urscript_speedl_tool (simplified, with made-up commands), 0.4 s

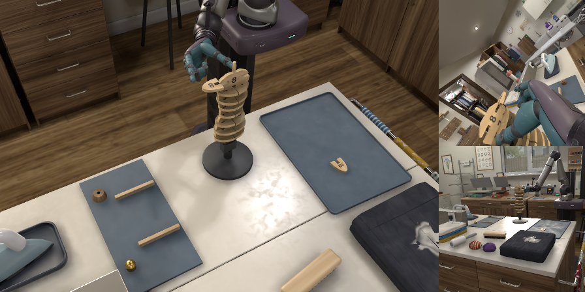R -6 768 917, 52 1 -85, -85 -6 -52, 72, tips 15 -12 123, 15 106 124, 6 44 74, -10 40 66, -21 39 60. Base. Camera 1950, 1 75 66, 100 -1 0

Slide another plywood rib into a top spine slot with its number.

speedl(in_tool([0.000, 0.000, 0.000, 0.00, 0.00, 0.00]), a=5)
rq_move(64)
set_thumb([0.000, 0.000, 0.000])
set_index([0.000, 0.000, 0.000])
set_middle([0.000, 0.000, 0.000])
set_ring([0.000, 0.000, 0.000])
set_little([0.000, 0.000, 0.000])
set_base([0.000, 0.053, -0.001])
